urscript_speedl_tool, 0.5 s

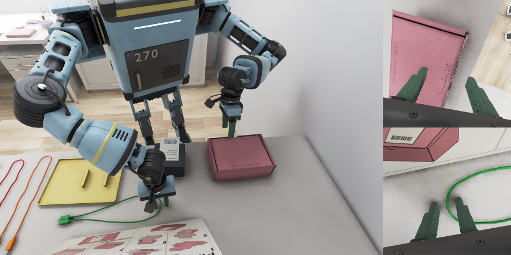R -100 679 259, 3 99 -14, -98 0 -18, 28. L 149 570 508, 5 96 -26, -15 26 95, 66. Base. Camera 693, 1 74 67, 100 -1 0

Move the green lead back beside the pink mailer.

speedl(in_tool([-0.002, 0.001, 0.000, 0.00, 0.00, 0.00]), a=5) # right
rq_move(248) # right
speedl(in_tool([0.000, 0.000, 0.000, 0.00, 0.00, 0.00]), a=5) # left
rq_move(102) # left
set_base([0.000, 0.000, 0.000])
